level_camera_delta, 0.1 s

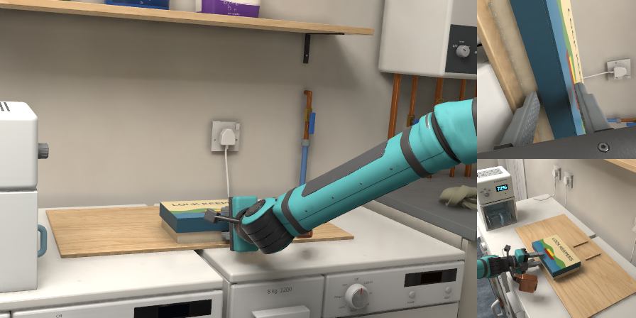R -1 372 1304, -36 25 90, -9 -97 23, 43. Base. Camera 428, 1 17 98, 100 -6 0

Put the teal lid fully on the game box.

R503500491500500500505 B500500500
